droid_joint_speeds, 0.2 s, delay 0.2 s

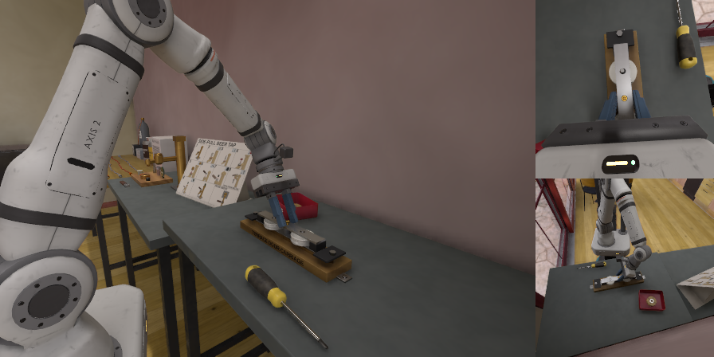R joints -30 20 110 -33 64 -55, 502 130 917, 12 -49 -86, -97 -23 0, 28. Torso joints 382. Camera 220 -402 1170, 39 89 -24, 92 -40 0

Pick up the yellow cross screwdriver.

[0.00, 0.01, -0.01, 0.00, 0.00, 0.00, 0.59, 0.000]
